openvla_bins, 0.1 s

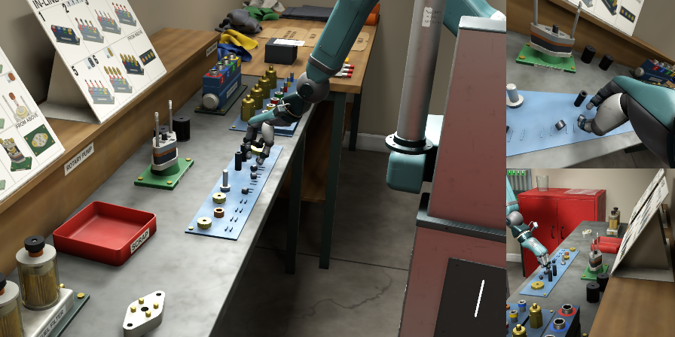R 5 -29 1549, -22 94 26, -67 -34 66, 13, tips 15 27 124, 15 67 126, 6 44 75. Base. Camera 1472, 3 -91 -42

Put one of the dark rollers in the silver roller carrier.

128 130 129 128 128 128 35 128 128 128 128 128 128 128 128 128 128 128 128
